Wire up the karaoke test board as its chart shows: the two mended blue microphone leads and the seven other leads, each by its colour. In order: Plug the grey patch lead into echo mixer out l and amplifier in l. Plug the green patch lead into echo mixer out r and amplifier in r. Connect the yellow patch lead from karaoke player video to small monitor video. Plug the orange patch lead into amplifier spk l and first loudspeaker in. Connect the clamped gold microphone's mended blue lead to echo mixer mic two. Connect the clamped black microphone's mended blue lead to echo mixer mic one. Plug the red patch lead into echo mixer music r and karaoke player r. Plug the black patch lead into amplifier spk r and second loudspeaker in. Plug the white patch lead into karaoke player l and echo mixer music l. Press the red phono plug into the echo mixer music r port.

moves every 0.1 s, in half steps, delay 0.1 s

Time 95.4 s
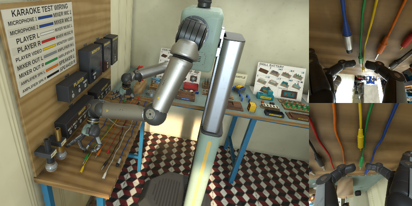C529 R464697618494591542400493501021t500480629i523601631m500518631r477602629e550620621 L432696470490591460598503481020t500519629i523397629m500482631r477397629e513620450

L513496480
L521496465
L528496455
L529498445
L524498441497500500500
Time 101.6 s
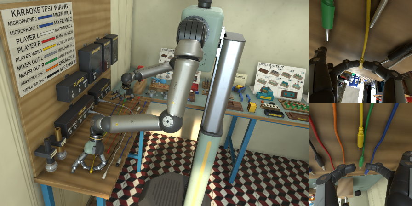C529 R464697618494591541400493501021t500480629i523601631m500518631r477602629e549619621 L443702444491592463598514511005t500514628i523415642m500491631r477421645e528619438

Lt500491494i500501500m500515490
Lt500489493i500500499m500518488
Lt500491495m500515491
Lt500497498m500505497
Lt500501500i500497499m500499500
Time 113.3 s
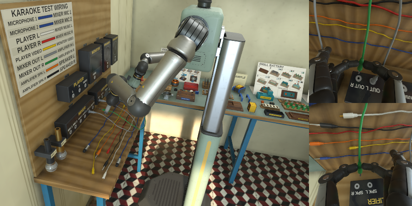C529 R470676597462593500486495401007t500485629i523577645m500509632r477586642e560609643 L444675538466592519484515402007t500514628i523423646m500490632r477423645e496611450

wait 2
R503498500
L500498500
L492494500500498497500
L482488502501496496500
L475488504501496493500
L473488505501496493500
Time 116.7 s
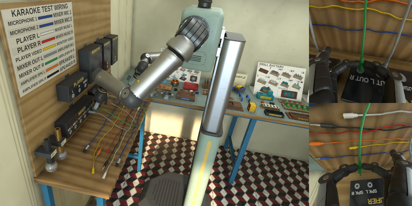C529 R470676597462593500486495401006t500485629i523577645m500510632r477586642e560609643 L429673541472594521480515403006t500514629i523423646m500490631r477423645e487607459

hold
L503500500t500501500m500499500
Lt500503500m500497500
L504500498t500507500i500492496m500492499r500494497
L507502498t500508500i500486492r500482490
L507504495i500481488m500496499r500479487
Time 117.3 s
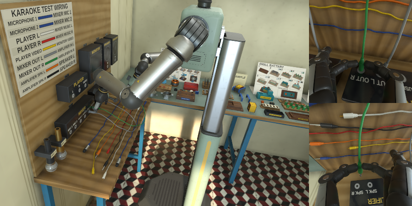C529 R470676597462593500486495401006t500485629i523577645m500510632r477586642e560609643 L430673541472594521481516403014t500518629i523421645m500486631r477422645e487607458

L508504494i500485490r500483489
Lt500505501i500482487r500490493
Li500480485r500495496
Lt500506502i500480483r500498498
Lt500507503i500480483
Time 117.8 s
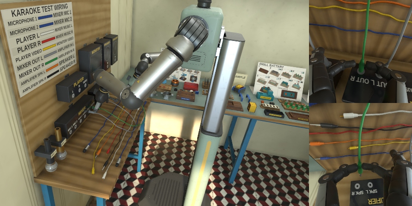C529 R470676597462593500486495401006t500485629i523577645m500510632r477586642e560609643 L430674541471594520482515403020t500520627i523410639m500482630r477399631e488608458

Li500478479r500497497
Lt500502503i500482484m500502500r500497497
Lt500496502i500487489m500505500
Lt500496502i500489491
Lt500496501i500489491m500505500
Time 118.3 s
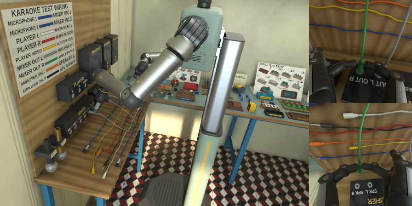C529 R470676597462593500486495401006t500485629i523577645m500510632r477586642e560609643 L430674540471594518482514403014t500517628i523408638m500485630r477400632e488608459

Lt500497501m500505500r500497497
Lt500498501m500500501
Lt500496497i500492494m500510494r500498498
Lt500489493i500497498m500521486r500501501
Lt500484489i500502501m500528479r500504503
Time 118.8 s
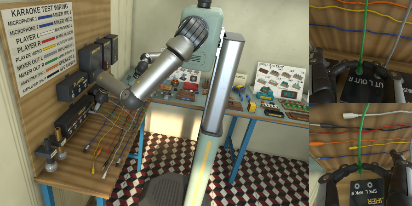C529 R470676597462593500486495401006t500485629i523577645m500510632r477586642e560609643 L430674540471594519482514403006t500513628i523408638m500489630r477401633e488608458

L503498503i500502501r500506504
L499496501t500484490i500504502r500506505
L494494500i500506503m500525481r500507504
L492494500i500507504m500526480r500507504
L487496502t500484489i500507504r500507504
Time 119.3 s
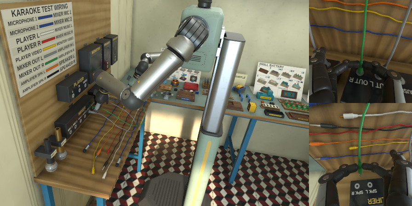C529 R470676597462593500486495401006t500485629i523577645m500510632r477586642e560609643 L431674540472594521481516403003t500512628i523415641m500491630r477410639e488608458

L485496502i500506503r500507504
L485496502
L485496502r500507504
hold
hold
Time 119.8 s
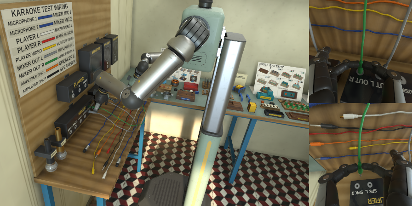C529 R470676597462593500486495401006t500485629i523577645m500510632r477586642e560609643 L430674540472594521481516403003t500512628i523421645m500491630r477414641e487607458

L490498502
L494498500t500487492i500501500m500521486r500504502
L499498501t500495498i500501500m500508496r500501501
L501498501t500501500i500499500m500501500r500499500
L503498500i500499500m500499500
Lt500501500
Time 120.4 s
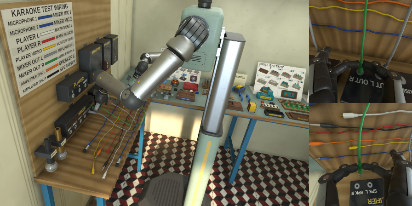C529 R470676597462593500486495401006t500485629i523577645m500510632r477586642e560609643 L430674540472593521481516403004t500513628i523422645m500491630r477415642e488608458

Lm500499499
L503498500t500503499m500497499
R501498499 L508490500t500507500i500492496m500492500r500496497
L515480498t500509500i500486492r500489492
L532472494t500505501i500483489m500495501r500488491
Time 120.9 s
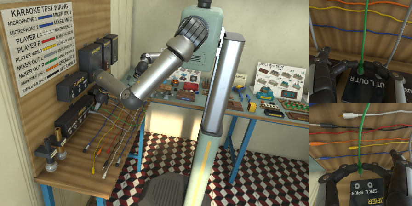C529 R470676597462593500486495401006t500485629i523577645m500510632r477586642e560609643 L431673541471594521481516403012t500516628i523420644m500487630r477413641e488608458

L551472489t500501501i500486490r500490492
L573482486i500489491r500493494
L590492482499500501500i500493494r500495496
L597498475498498509500
R501498499 L591500469494494516500i500498499
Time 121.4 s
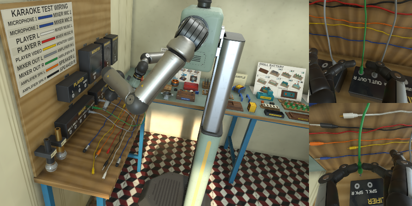C529 R470676597462593500486495401006t500485629i523577645m500510632r477586642e560609643 L446668538471593521481515403020t500520629i523400631m500482631r477399631e495611453

R499498486 L561498466490492523500
R497498473 L528496469487490529500
R491500456 L515498463486486530500
R488500440 L512496449487484529500
R487498423 L513494433491478519500
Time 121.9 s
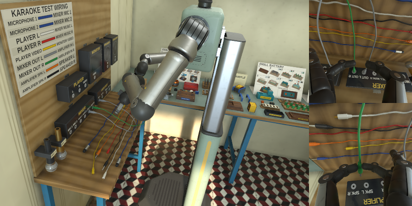C529 R469676592462593500486495401006t500485629i523577645m500510632r477586642e558611640 L460668529449586508488502401020t500520629i523398629m500482631r477398629e497608440

R487498414 L515492427497472506500i500500499
R479496426 L519494441501476493500
R471496443 L511492458504482484500i500499499e618548472
R461498469 L507494469505486480500e633556495
R449500496 L505494474503488481500e630554524
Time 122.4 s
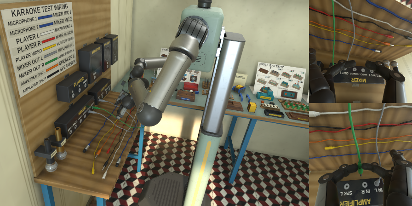C529 R463676572462593501486495401006t500486629i523577645m500510632r477586642e548617626 L463666512448585494509499400020t500520629i523398629m500482631r477398630e510610431

R451500509 L502494483502490486500
R464498510 L501496487501494490500
R482496505 L501498493501496496500
R496496502 L503498497501498499500
hold
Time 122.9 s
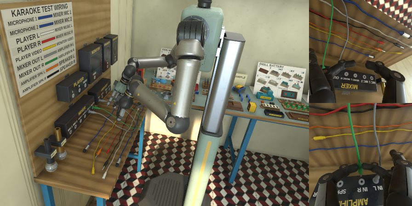C529 R452676572462593500486495401006t500486629i523578645m500510632r477586642e540615623 L464666507460591493517500401020t500520629i523397629m500482631r477398630e536620438

L503498500
hold
hold
R493494502499502501500
R485490502
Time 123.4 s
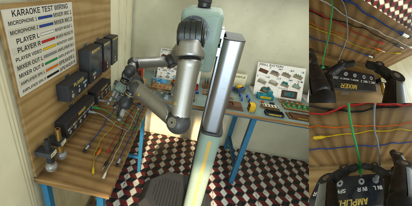C529 R452676572462593500486495401006t500486629i523578645m500510632r477586642e540615623 L464665506460591493517500401020t500520629i523397629m500482631r477398630e536620438

R479488502499502501500
R476490502499502501500
R479494502
R483498504
R486500503
